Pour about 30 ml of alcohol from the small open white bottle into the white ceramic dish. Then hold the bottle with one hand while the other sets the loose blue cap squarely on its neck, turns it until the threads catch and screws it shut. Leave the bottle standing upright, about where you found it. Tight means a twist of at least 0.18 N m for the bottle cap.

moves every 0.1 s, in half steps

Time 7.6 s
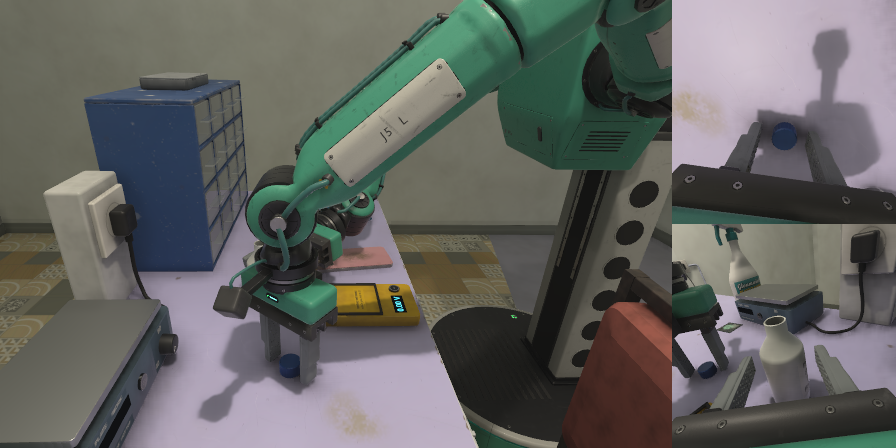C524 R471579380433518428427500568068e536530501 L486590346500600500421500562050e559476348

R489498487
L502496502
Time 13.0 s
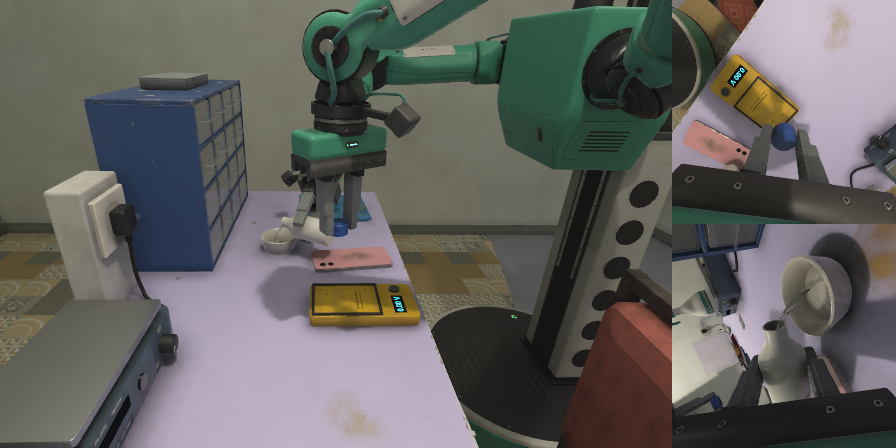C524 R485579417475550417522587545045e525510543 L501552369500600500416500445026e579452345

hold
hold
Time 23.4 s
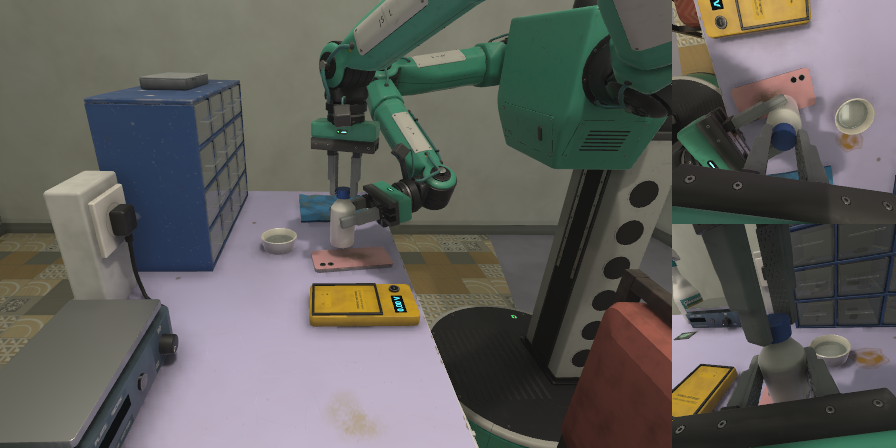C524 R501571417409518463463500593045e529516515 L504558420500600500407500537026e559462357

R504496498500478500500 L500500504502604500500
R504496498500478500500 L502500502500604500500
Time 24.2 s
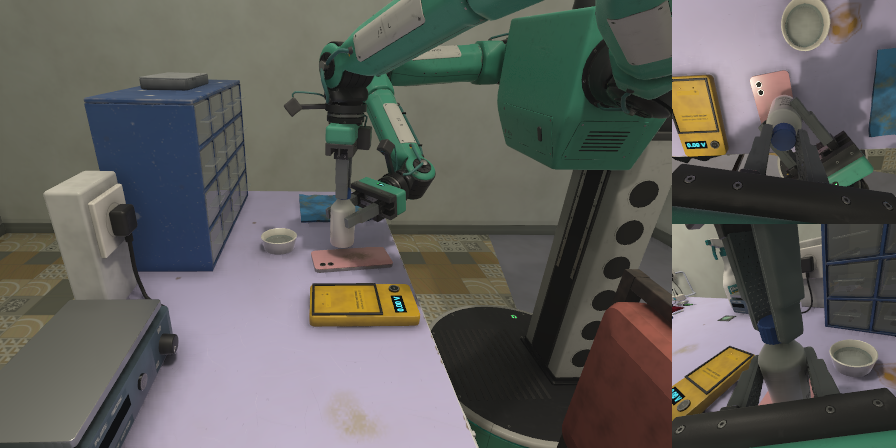C524 R501571416425518436435500576045e526510527 L504559421500600500529500596026e558470352

R504496498500478502500 L502500504500604500500
R504496498500478502500 L502502504500604500500
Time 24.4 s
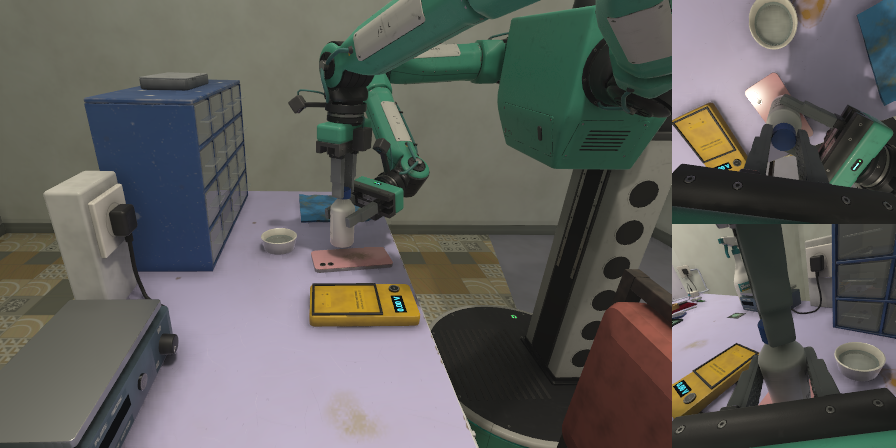C524 R501571416430518431430500571045e525509530 L504559421499600500561500579026e558470352

R506496498500478500500 L504502504500604498500
R504494498500476500500e498488522 L504500502500604498500e495498508
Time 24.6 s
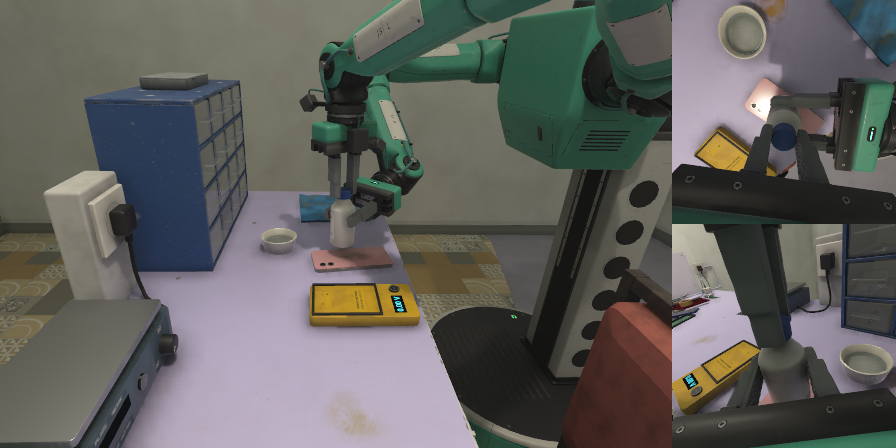C524 R502571416436518425424501565045e525508532 L504559421500600500586500551026e558471352

R504496498500476502500 L504502504500604500500
R504494498500478502500 L504500504500604500500
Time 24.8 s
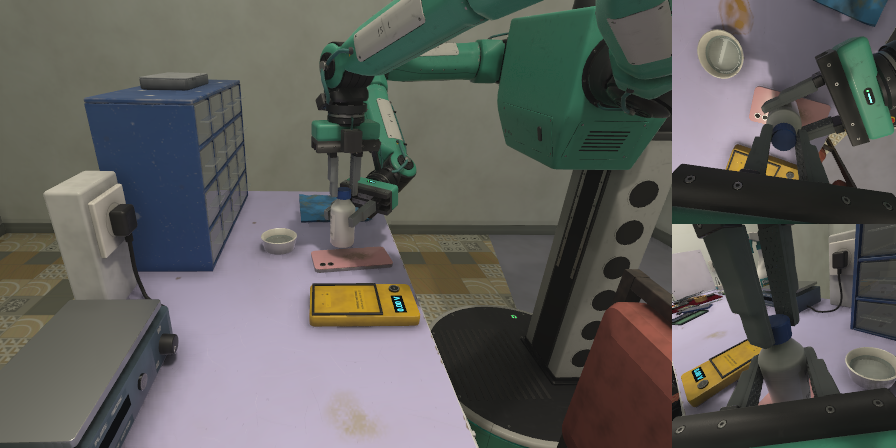C524 R502571416443518420419500558045e525507535 L504559421500600500599500517026e559470352

R504496498500478502500 L504502502500604500500
R504494496500478502500 L502502502500604500500e495496508
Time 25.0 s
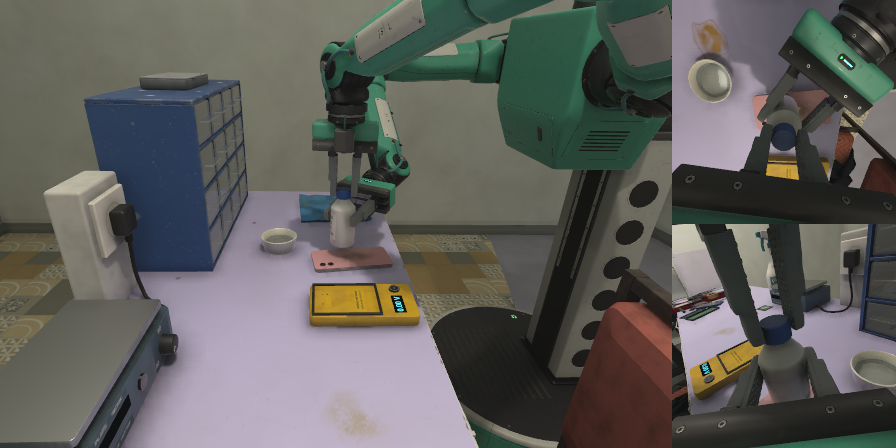C524 R502571415449518416414500552045e525507537 L504559421499600500598501480026e559471351

R504494498500478502500 L504502502500604498500
R506492498500478500500 L504500504500604498500
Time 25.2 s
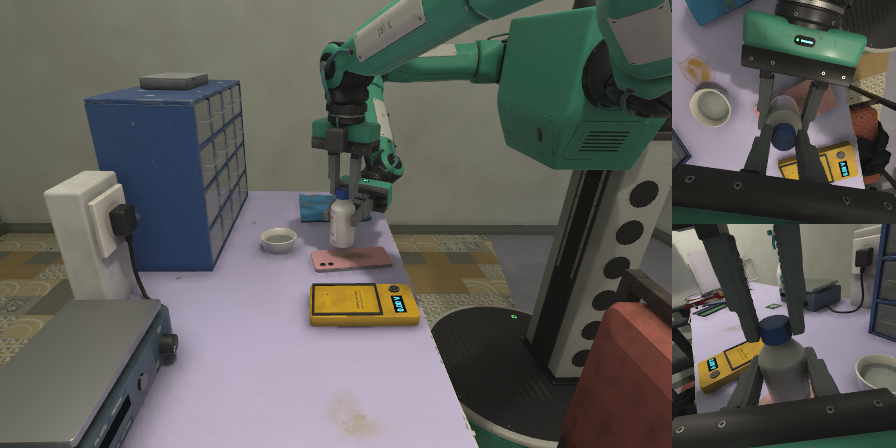C524 R502571415456518412411500545045e525508540 L505559421500600500584500446026e559470352

R506494498500478500500 L504502502500604500500
R504494496500478502500 L502502502500604500500e495496508
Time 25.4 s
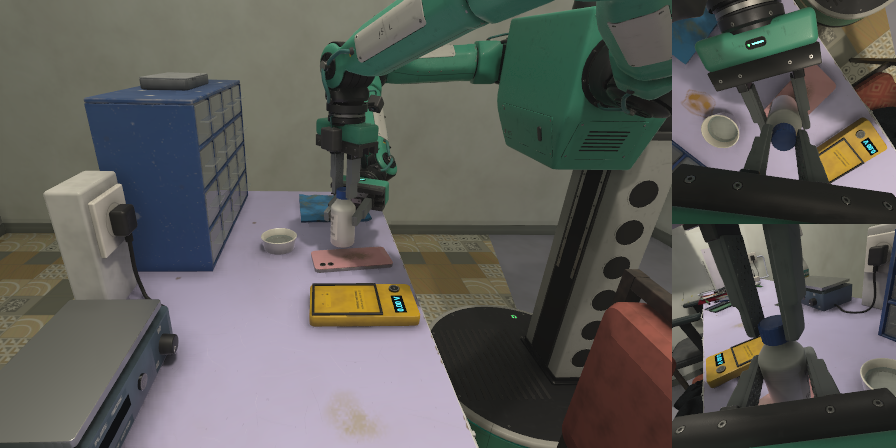C524 R503571415463518409407500538045e525509543 L505559420500600500559500419026e559471351

R506494498500476502500 L502502502500604500500
R506492498498476500500e506540529 L502502504500602500500
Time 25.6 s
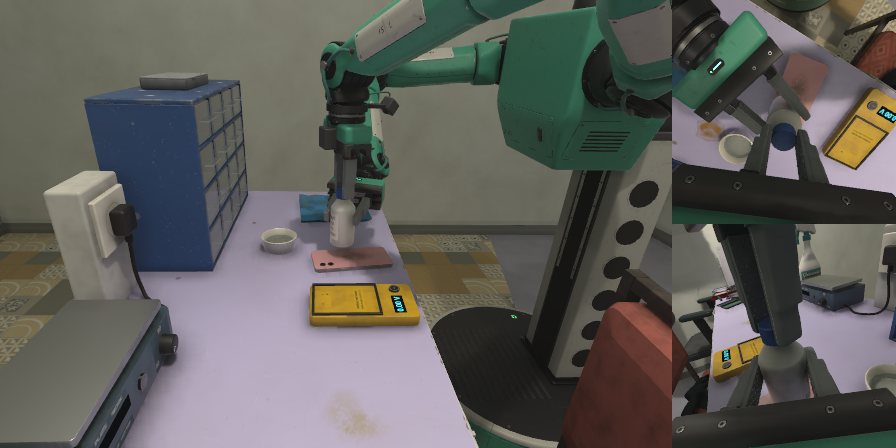C524 R503571415471518406405500530045e525513546 L505559421500600500526500403026e559470352

R508492497498478500500e508546527 L502504502500598498500
R506492496500480500500e512556531 L502504502500592500500
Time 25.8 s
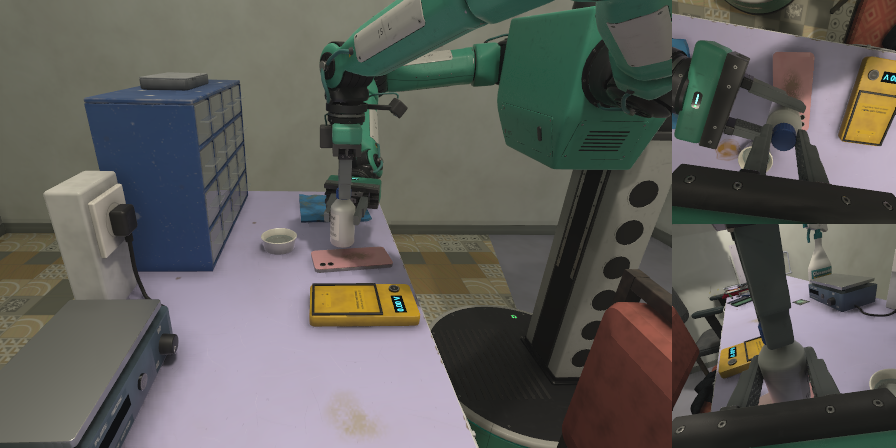C524 R503571415477518404403500523045e526516549 L505559420500600499493499400027e559471351

R508492499500480502500e510550523 L502504502502586500500e496510500
R508494501498482502500e507530511 L504502504502578500500e495490512
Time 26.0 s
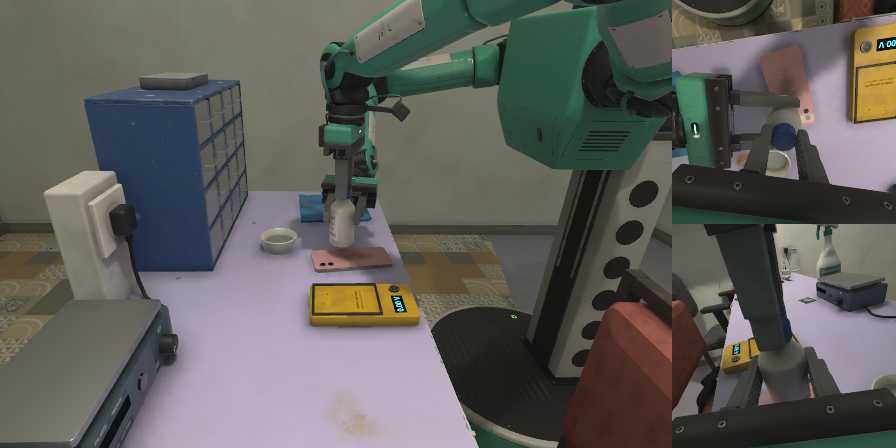C524 R503571415483518403402499518045e527521552 L504559420499600500465500406026e559472351

R510494501498484500500e498494494 L504502502500568498500
R510496503500486500500 L504502502498556498500
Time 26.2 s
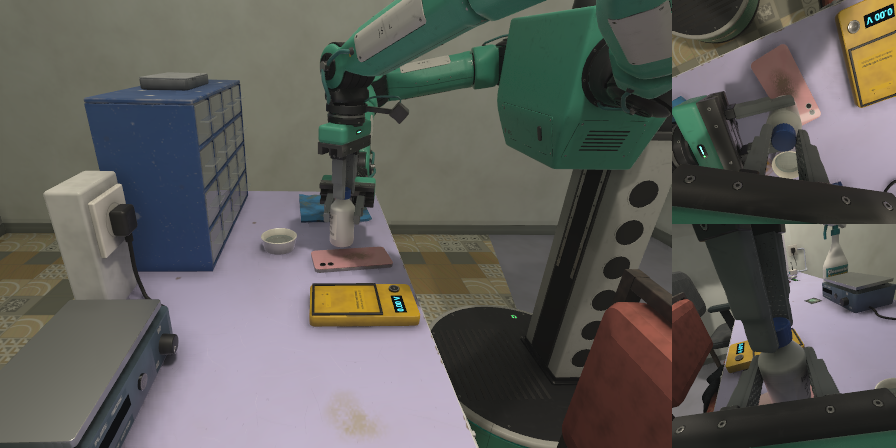C524 R503571415486518403401500514044e528524553 L505559421500600500446500416027e559470352

R510496501500488500500 L502502500500542500500
R508496501500490500500 L502502500500530500500
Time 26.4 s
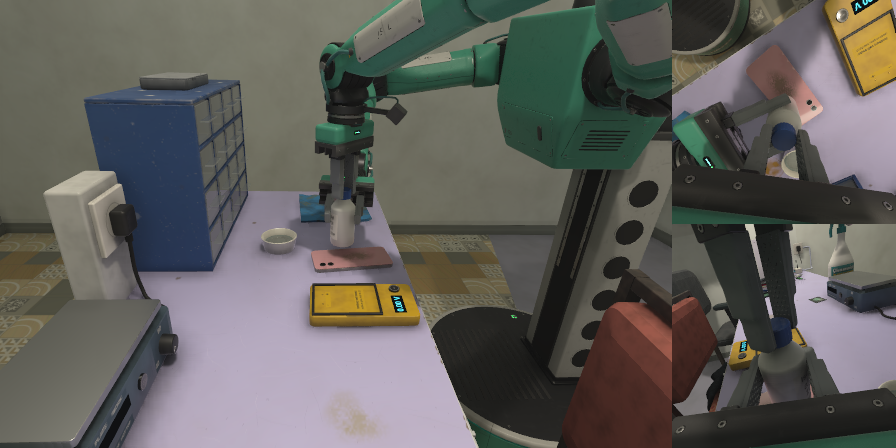C524 R503571415489518402401500511044e527519551 L504559421500600500436500423027e559471352

R506496500 L504502500500516500500
hold
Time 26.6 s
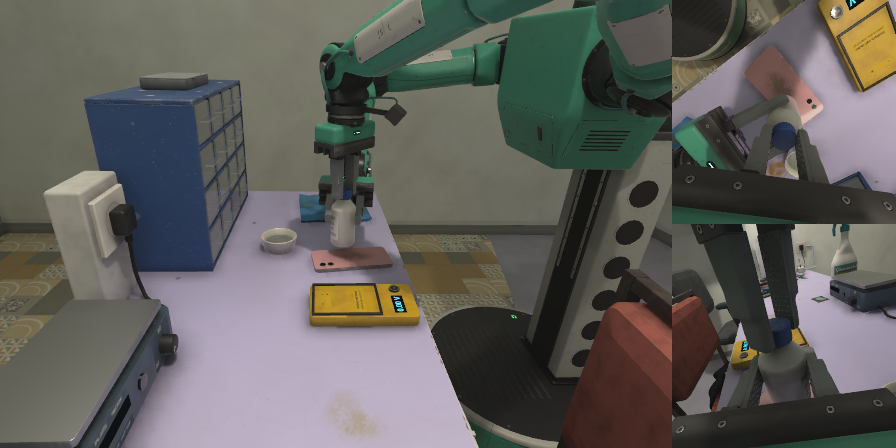C524 R504571415491518402400500510044e526517549 L505559420500600500433500426026e559471351

hold
L502500500500502500528
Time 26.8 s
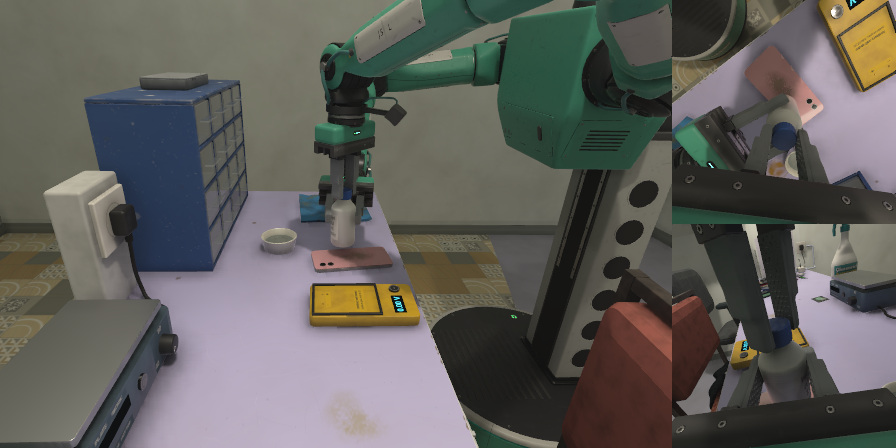C524 R504571415490518402400500510044e526516549 L505559421500600500433500426027e559471351

hold
hold
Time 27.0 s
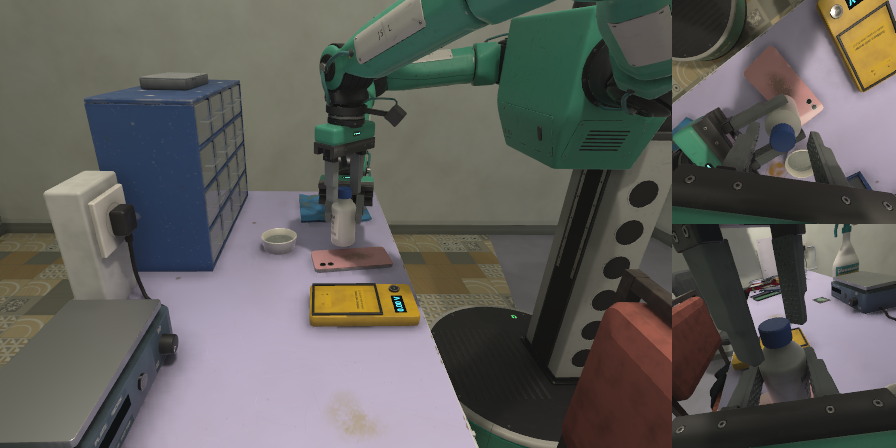C524 R504571415491518402400500509044e526515549 L505559420500600500433500426054e559471351

hold
hold
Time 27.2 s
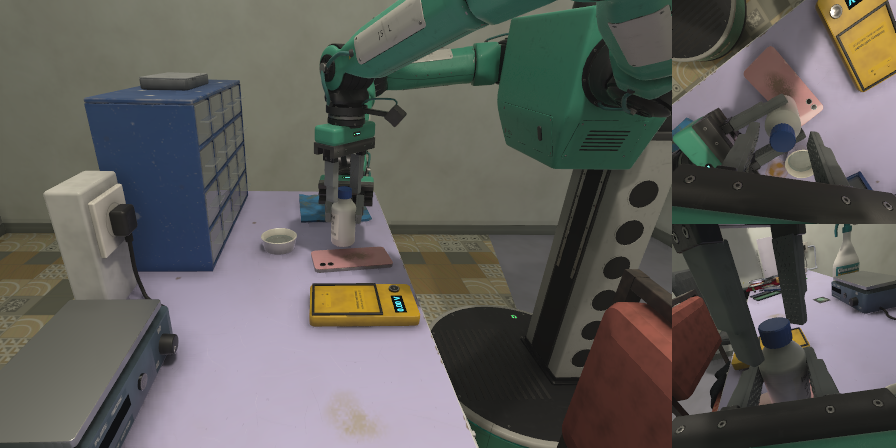C524 R504571415492518402400500509044e526515549 L505559420500600500432500426054e559471351

hold
hold
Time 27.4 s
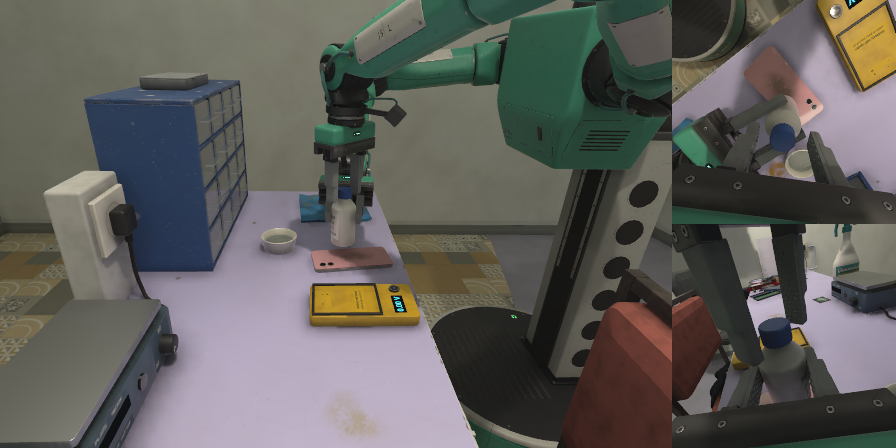C524 R504571415491518402400500509044e526515549 L505559420500600500432500426054e559471351

L502492502
L502486502
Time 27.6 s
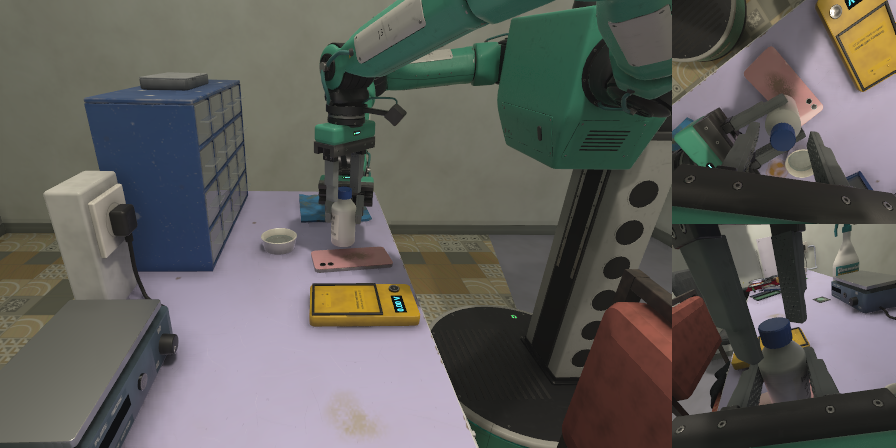C524 R504571415491518402400500509044e526515549 L505559420500600500432500426054e559471351

L504470500
L506454494500498500500
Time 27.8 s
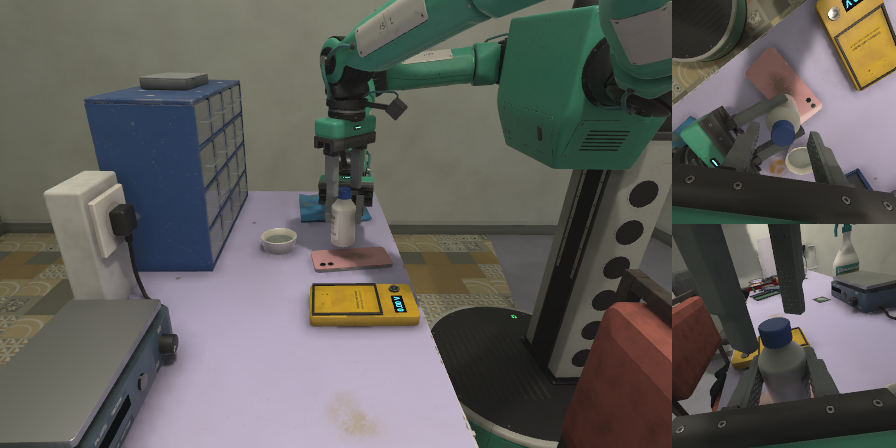C524 R504571415491518402400500509044e526515549 L505555420500600500432500426054e559470351

R498498498500504500500 L515442483500494500500
R493498489500506500500 L525438468500488500500
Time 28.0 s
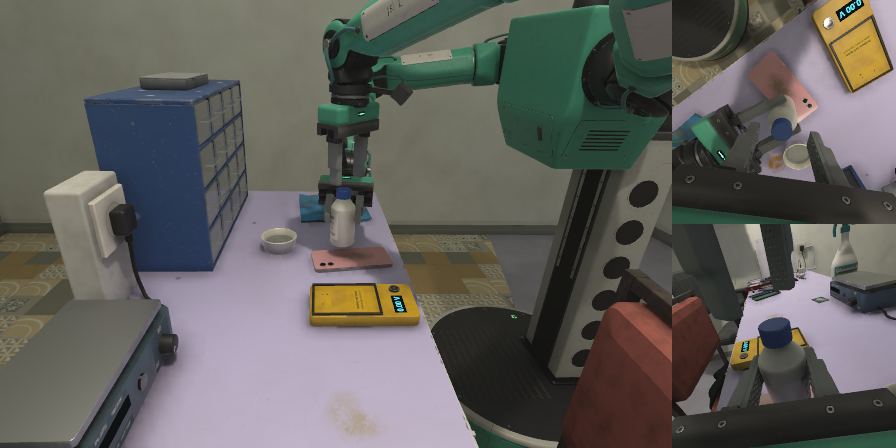C524 R503571414490518402401500510044e526516549 L506549418500600500434500424054e562468349

R478498474500514502500 L536440449498482500500
R469496461498520502500e519594491 L543448437500478500500
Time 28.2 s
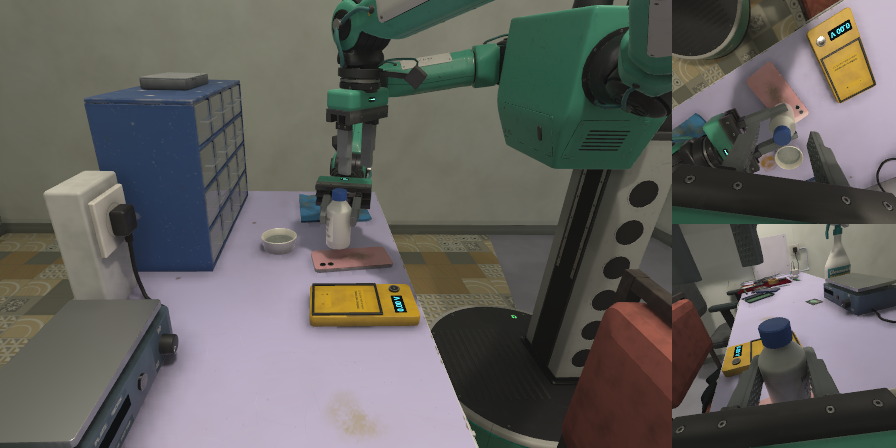C524 R500571411485518403401499515044e527521548 L510543412500600500440500420054e568466345

R467500461498522500500e510556473 L541462443500480500500
R468500467500520500500e496494454 L532472454500484498500
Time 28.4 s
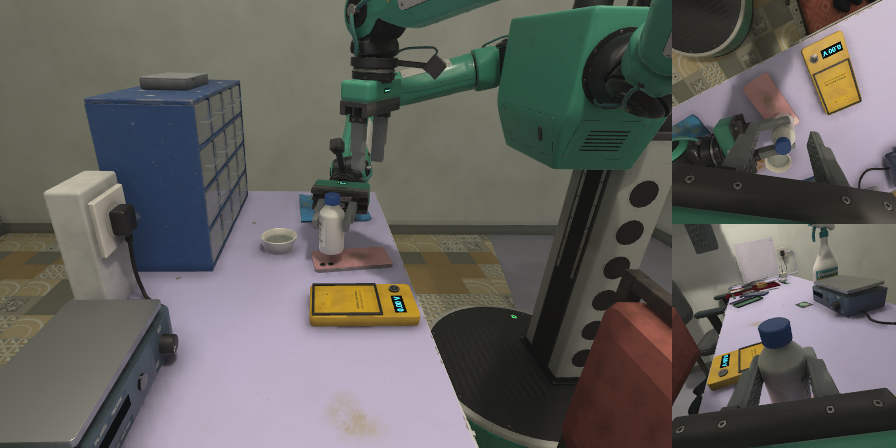C524 R497571407478517404403500522044e528529546 L514540406499600501446500416054e575466339

R468498469500520500500e490466445 L527476462498486498500
R468502469500522500500e493466439 L527476462498486500500
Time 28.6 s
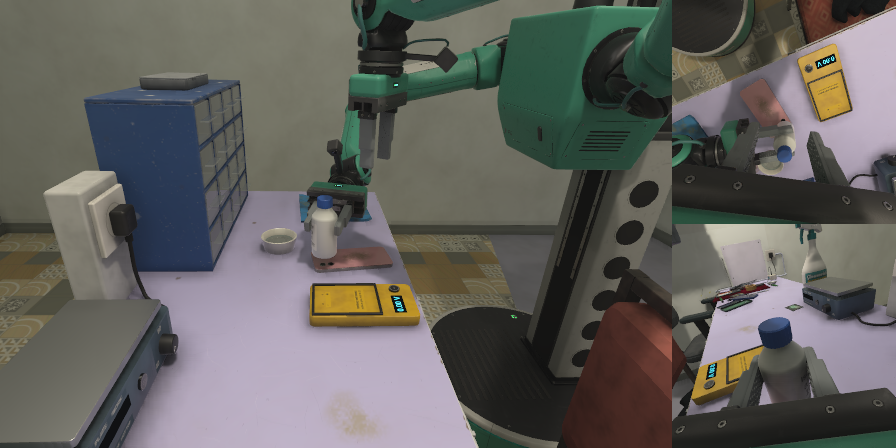C524 R493571403472517406404500529044e527525541 L516538402500600500450500413054e580466336

R457500457500528500500e496458417 L531472456500484500500
R444502444502534500500e502458392 L536468451500482500500
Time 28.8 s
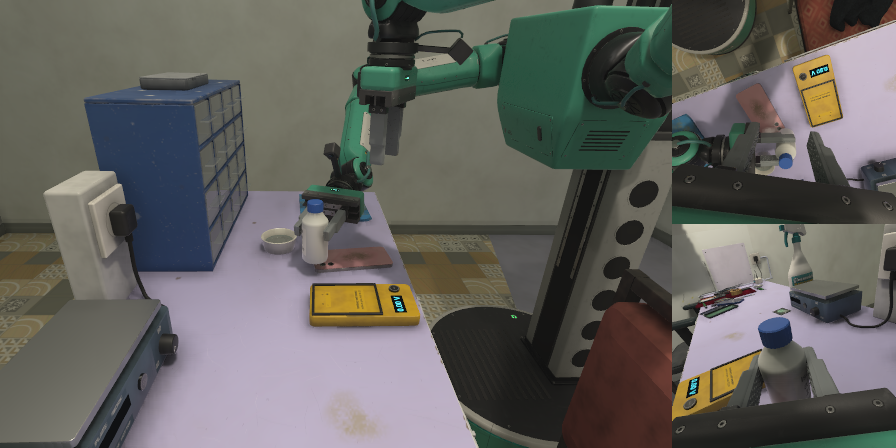C524 R489571398462517409408500538044e526521533 L520535397500600501455500411054e585467333

R439502435502538500500e512468377 L531474456500484500500
R437502435502540500500e523490383 L522482472498490500500
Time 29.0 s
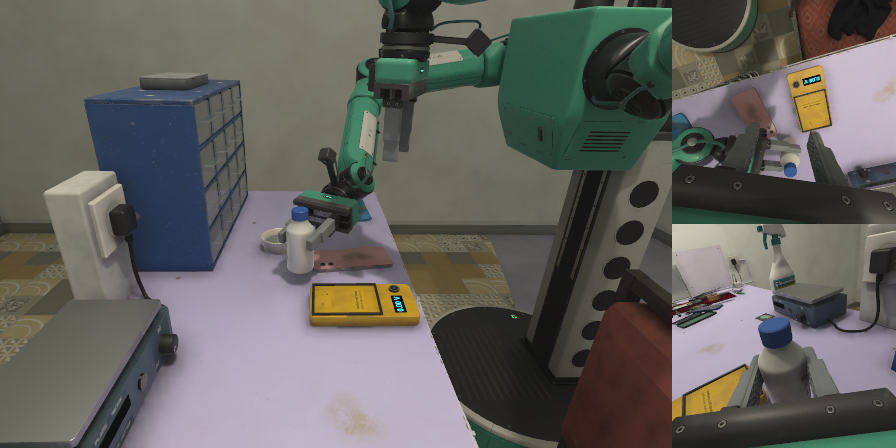C524 R482572391450517415414500550044e527517521 L523533392499600501460500408054e591468329

R440504439500536500500e530528396 L511490489498496498500
R446508450500532500500e535550412
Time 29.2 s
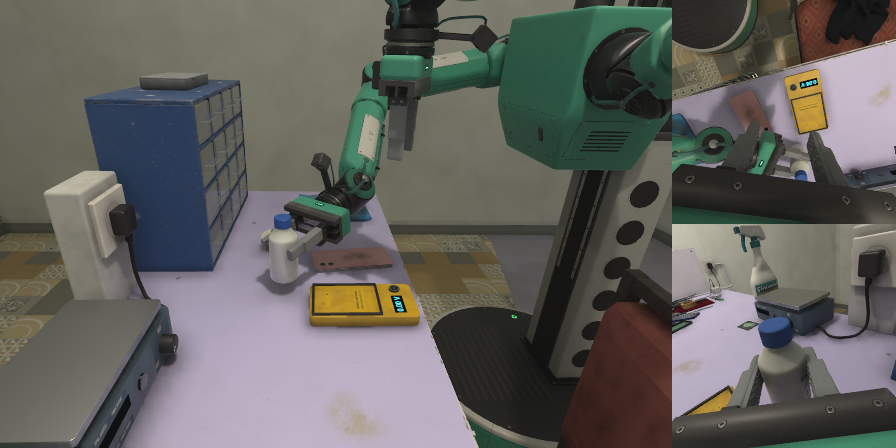C524 R476573385440518422420500560044e530519511 L523532391500600500461500408054e592468329

R459518463500524500500e535554431
R472520476498516500500e532550448
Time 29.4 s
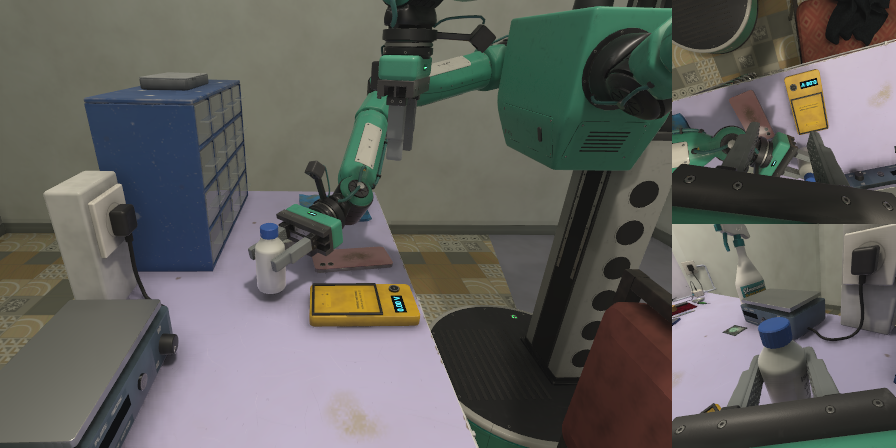C524 R471575381435518426425499566044e534524503 L523532391500600500461500408054e592468329

R485522489498508500500e525548468
R492520497e519542485
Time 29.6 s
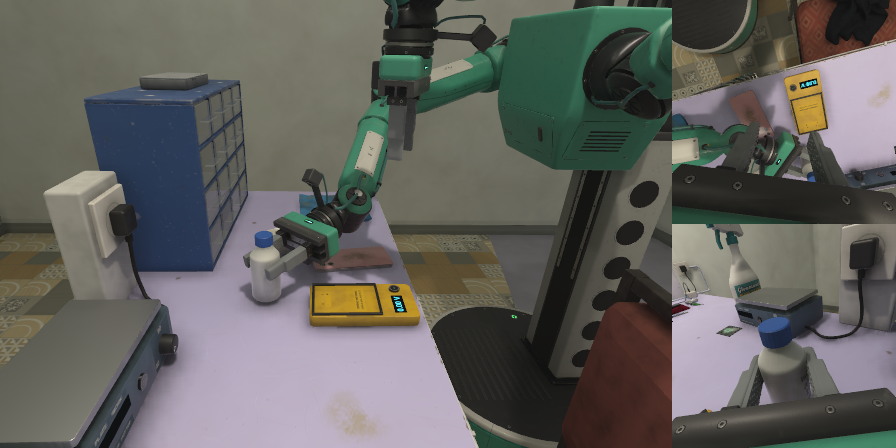C524 R470577380433518428427500568044e536528500 L523532391500600500461500408054e592468329

R498516502500502500500e513530491
R500508502
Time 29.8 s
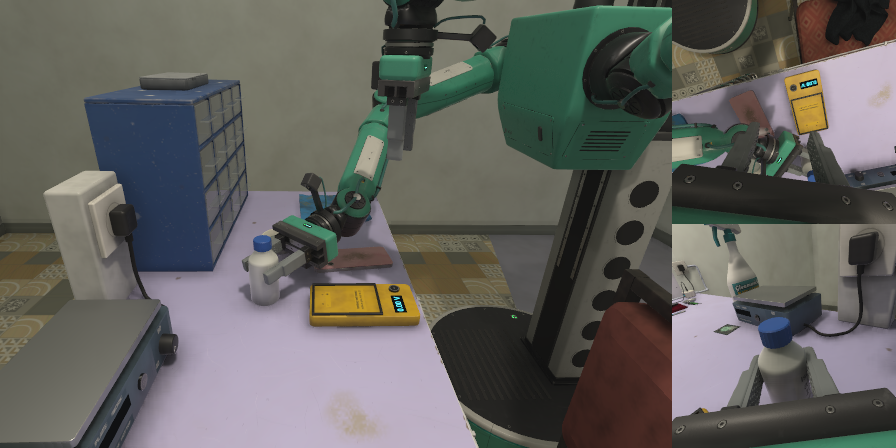C524 R470579380432517428427500569044e537531500 L523532391500600500461500408054e592468329

hold
R502504502
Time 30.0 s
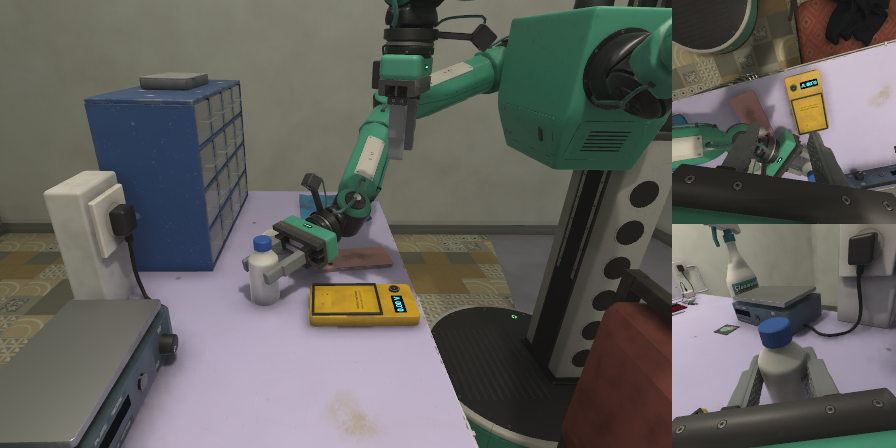C524 R470579380432517428427500569044e537531500 L523532391500600500461500408054e592468329

hold
hold
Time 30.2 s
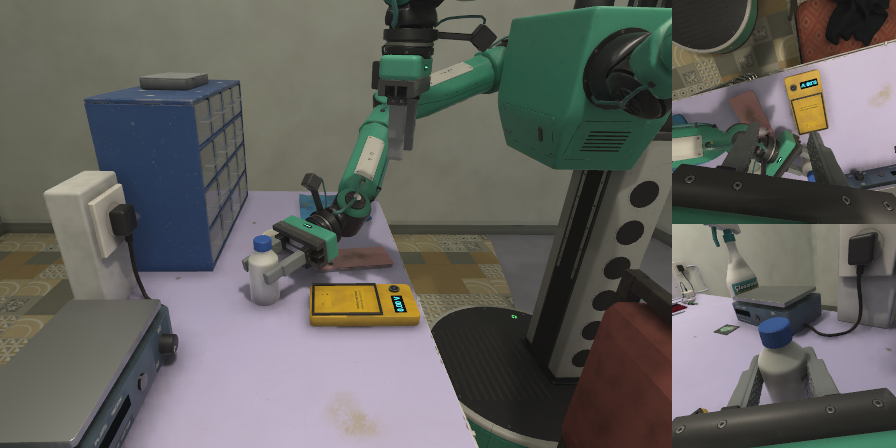C524 R470579380432517428427500569044e537531500 L523532391500600500461500408054e592468329

hold
hold
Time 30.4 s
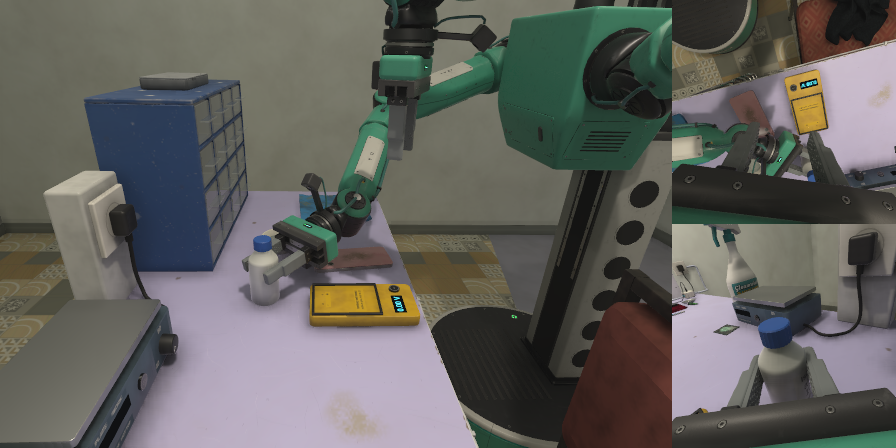C524 R470579380432517428427500569044e537531500 L523532391500600500461500408054e592468329

hold
L500498500
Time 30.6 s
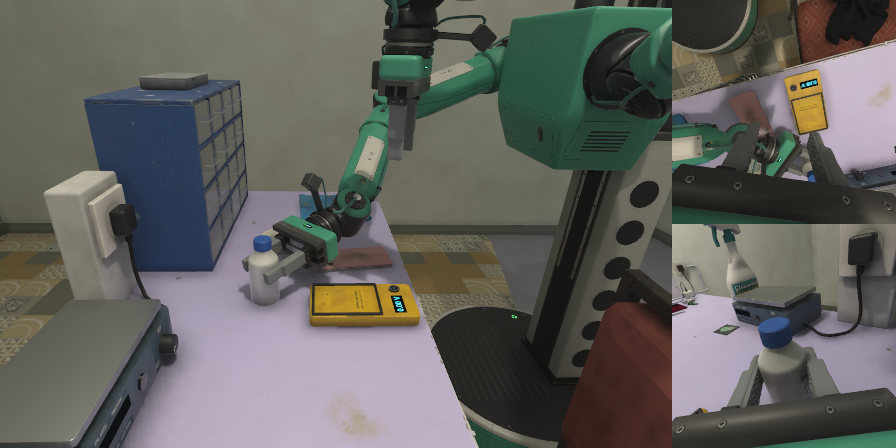C524 R470579380432517428427500569044e537531500 L523532391500600500461500408054e592468329

hold
hold
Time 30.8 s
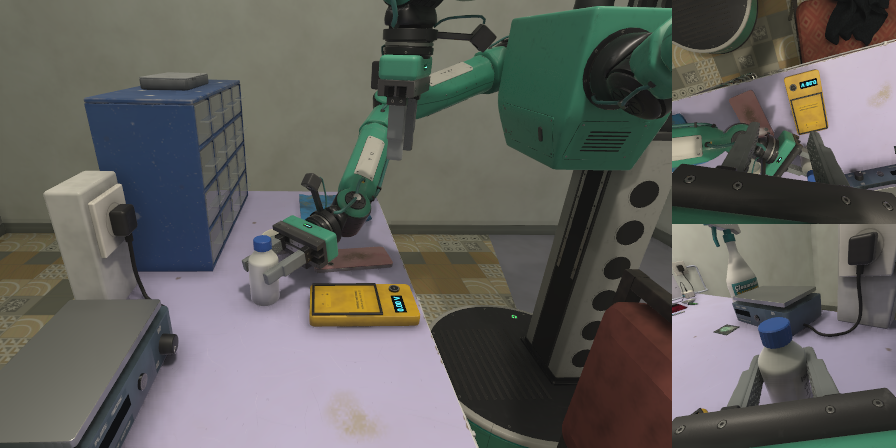C524 R470579380432517428427500569044e537531500 L523532391500600500461500408054e592468329

hold
R502504502500498500520
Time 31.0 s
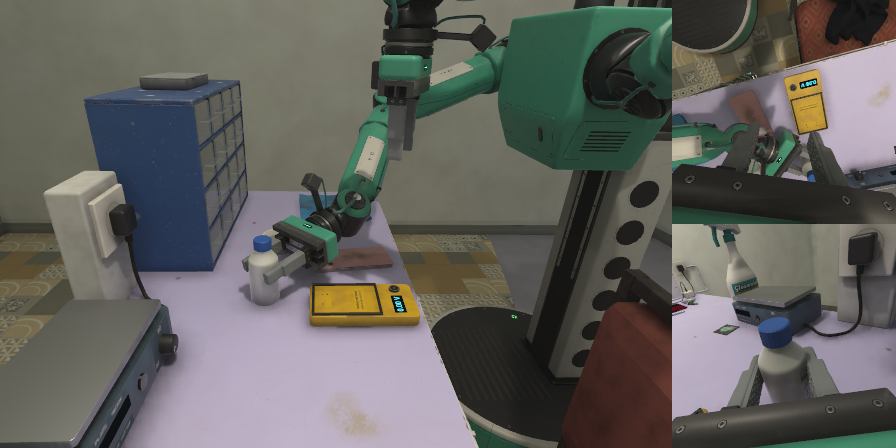C524 R470579380432517428427500569044e537531500 L523532391500600500461500408054e592468329

hold
R502500502500500500500
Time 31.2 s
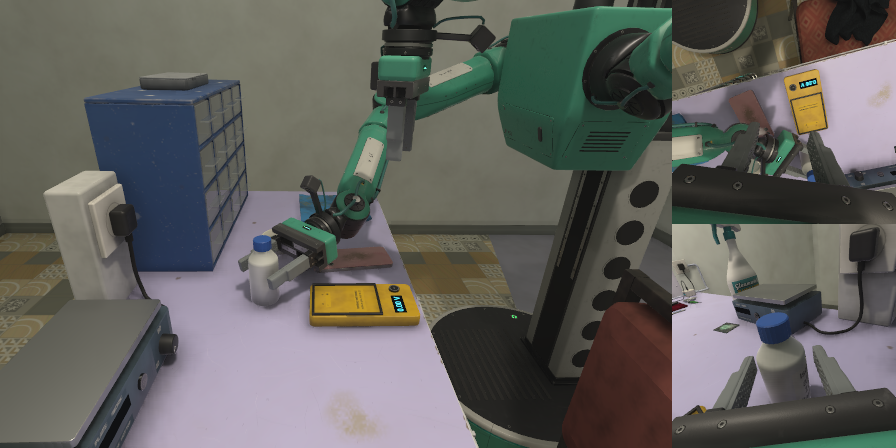C524 R469580380433518428427500568064e537532500 L523532391500600500461500408054e592468329

hold
hold
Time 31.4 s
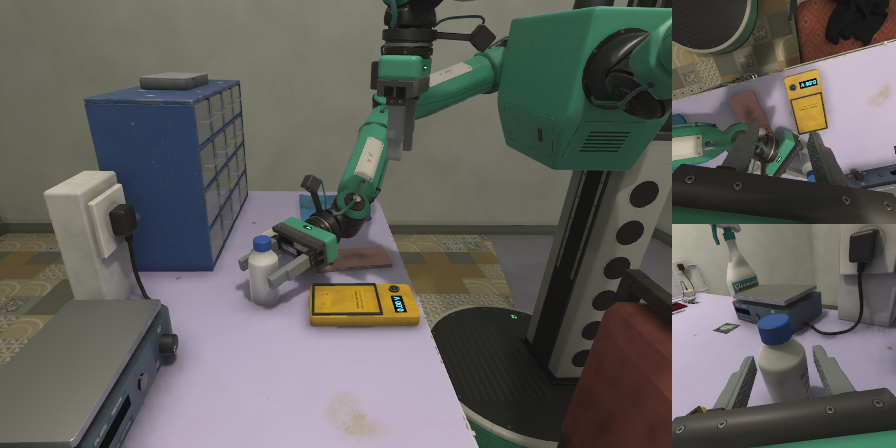C524 R470580380433518428427500568064e537532500 L523532391500600500461500408054e592468329

hold
R504498504
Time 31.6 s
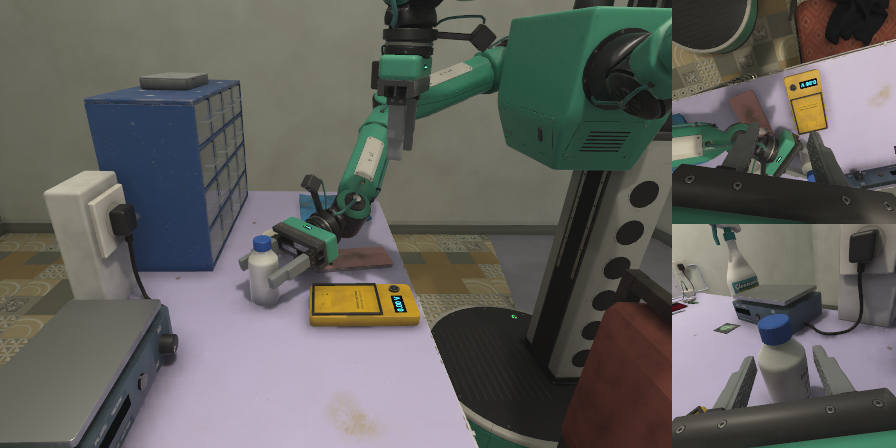C524 R470580380433518428427500568064e537532500 L523532391500600500461500408054e592468329

hold
R511494511
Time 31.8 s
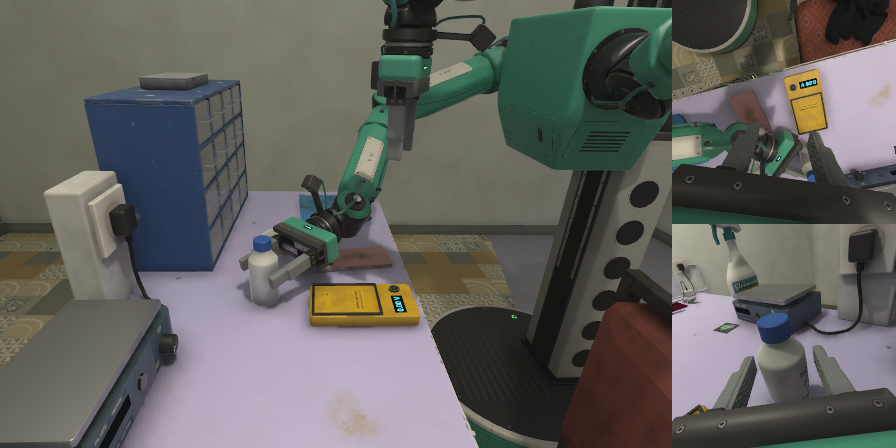C524 R470580380433518428427500568064e537532500 L523532391500600500461500408054e592468329

R520488522
R531482535
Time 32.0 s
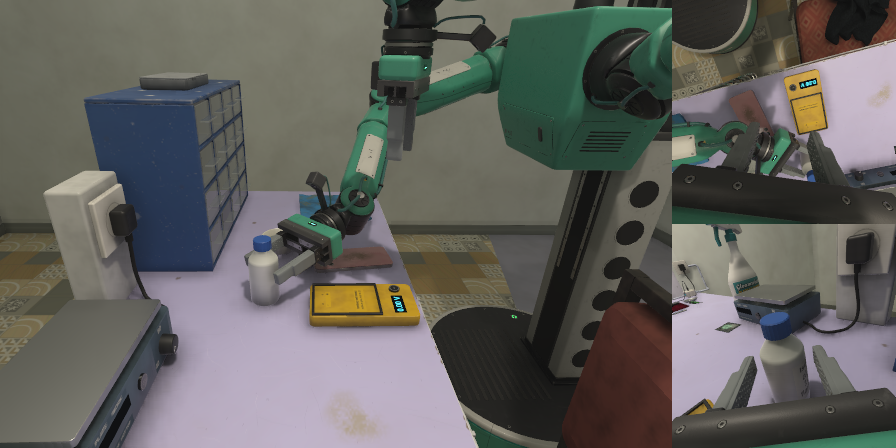C524 R472578383433518428427500568064e536530503 L523532391500600500461500408054e592468329

R541474545
R548462552
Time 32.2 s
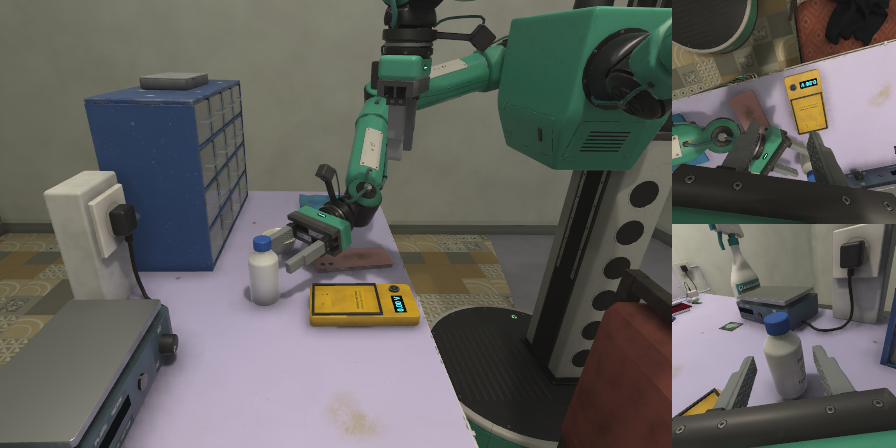C524 R477576388433518428427500568064e533528509 L523532391500600500461500408054e592468329

R552452554
R550446552
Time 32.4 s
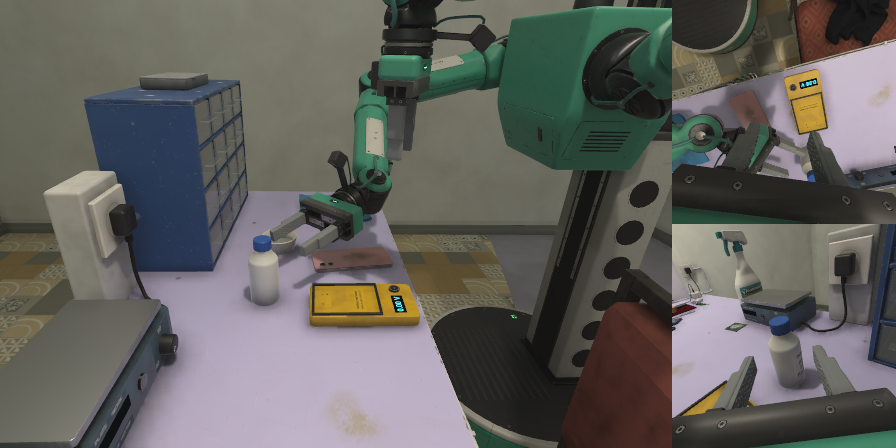C524 R482571393433518428427500568064e530523516 L523532391500600500461500408054e592468329

R544446548
R535452537e487458537
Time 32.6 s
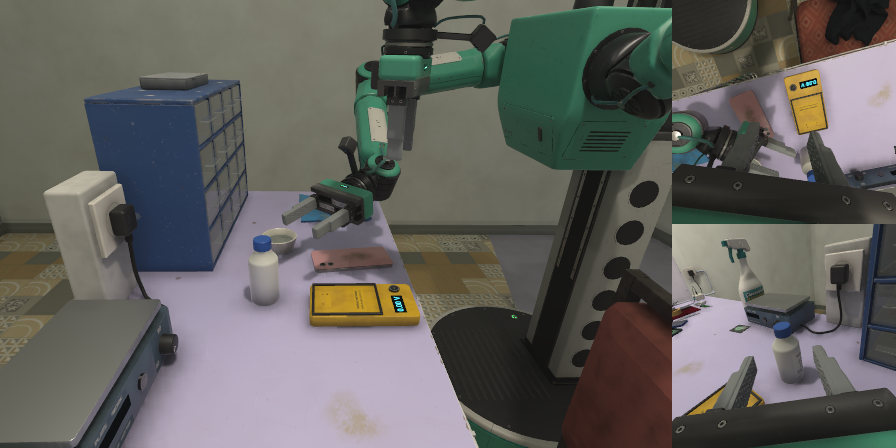C524 R486565398433518428427500568064e527519522 L523532391500600500461500408054e592468329

R524466526e492468521
R515480515
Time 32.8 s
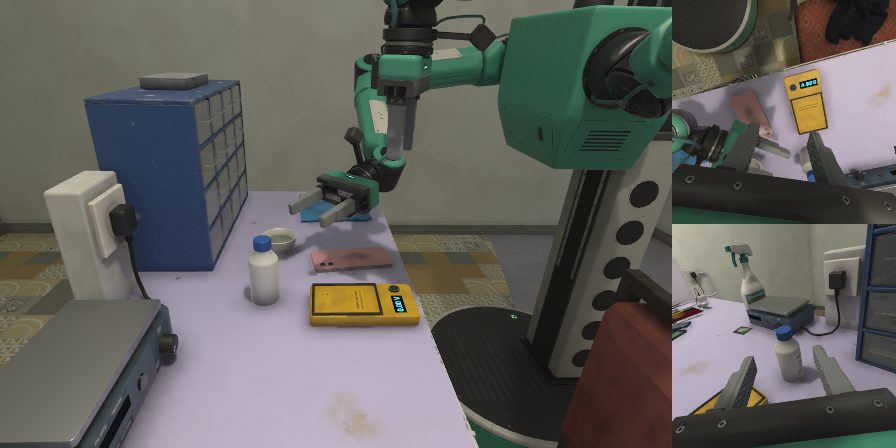C524 R488563400433518428427500568064e526515524 L523532391500600500461500408054e592468329

hold
R504496502
